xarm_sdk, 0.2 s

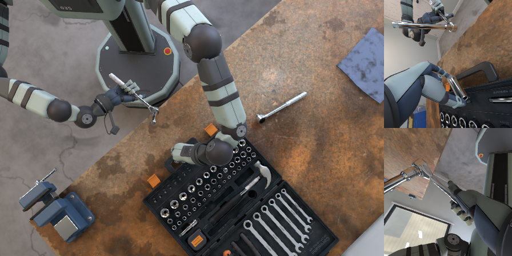R 340 201 122, -46 82 35, -50 8 -86, 0, tips 53 81 66, 19 36 48, 4 36 44, -10 35 40. L 566 348 93, 31 -3 -95, 25 97 5, 42, tips 13 1 105, 12 -70 105, 5 -37 53, -9 -36 47. Camera 568 378 984, -11 -1 -99, -6 100 0
right.set_servo_cartesian([339.9, 200.9, 122.2, -68.1, 21.6, 38.0])
right.set_gripper_position(0)
right.move_thumb(53.5, 81.1, 65.9)
right.move_index(18.8, 36.4, 48.4)
right.move_middle(4.2, 35.8, 43.6)
right.move_ring(-10.3, 34.9, 39.7)
left.set_servo_cartesian([566.0, 348.2, 93.3, 177.1, 18.1, 164.4])
left.set_gripper_position(446)
left.move_thumb(12.6, 1.0, 105.0)
left.move_index(12.4, -70.4, 105.5)
left.move_middle(5.3, -37.5, 53.0)
left.move_ring(-8.6, -36.3, 46.7)

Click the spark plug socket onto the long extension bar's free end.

right.set_servo_cartesian([318.4, 193.6, 116.6, -74.1, 38.3, 34.9])
right.move_thumb(53.8, 80.1, 67.2)
right.move_index(18.8, 38.0, 46.8)
right.move_middle(4.0, 38.5, 44.1)
right.move_ring(-10.1, 36.8, 39.4)
left.set_servo_cartesian([554.2, 300.0, 91.3, 177.7, 16.1, 150.6])
left.set_gripper_position(287)
left.move_thumb(12.6, -12.5, 106.0)
left.move_index(13.3, -55.7, 104.4)
left.move_middle(5.5, -37.0, 53.4)
left.move_ring(-8.5, -36.3, 46.6)
